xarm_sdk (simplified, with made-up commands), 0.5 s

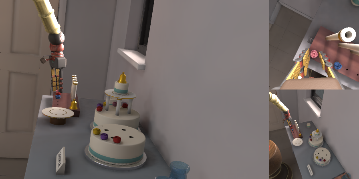R 564 201 65, 14 1 -99, 13 -99 1, 34. Base. Camera -105 -1398 509, 58 78 -22, 81 -56 15
arm.set_servo_cartesian([564.1, 200.9, 64.9, 179.5, -8.0, 7.6])
arm.set_gripper_position(218)
base.move(0.0, 0.0, 0.0)

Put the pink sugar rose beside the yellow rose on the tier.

arm.set_servo_cartesian([563.1, 200.5, 61.9, 179.4, -8.0, 7.7])
arm.set_gripper_position(127)
base.move(0.0, -0.1, 0.0)
